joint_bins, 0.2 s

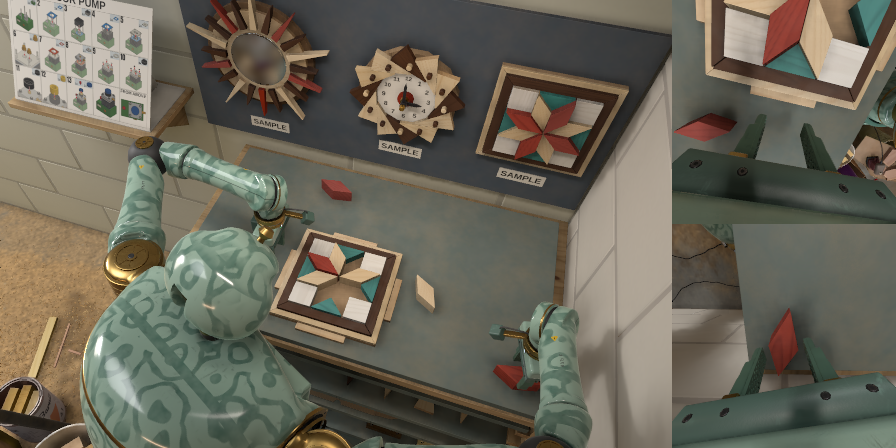R joints 113 52 -118 84 -105 88 -127, 548 -365 79, 0 0 -100, 77 64 0, 51. L joints 97 59 -88 132 124 -110 45, 379 225 112, 0 0 -100, -90 -44 0, 47. Torso joints 286. Base. Camera -41 -374 1136, 45 42 -79, 70 -72 1

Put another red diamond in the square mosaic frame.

127 128 128 127 128 127 127 119 125 149 131 128 128 127 107 109 128 128 128 128
